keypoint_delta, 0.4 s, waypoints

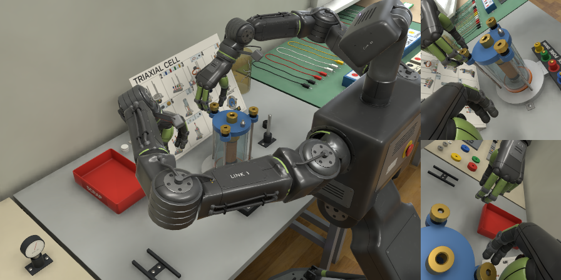R 15 738 1107, 3 100 -1, -82 2 -57, 32, tips 15 23 124, 24 70 125, 6 70 125, -10 41 62, -21 39 55. L -91 763 937, 2 100 -2, -54 -1 -84, 38, tips 15 -20 124, 24 -73 125, 6 -74 126, -9 -40 66, -21 -39 59. Base. Camera 965, 0 62 79, 100 -1 0

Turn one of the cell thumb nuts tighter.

R499500499484501511520500490t500500500i500500500m500500500r500500503l500501503 L500500499497500497502500504t500500500i501499500m500500500l500500500 B500500500
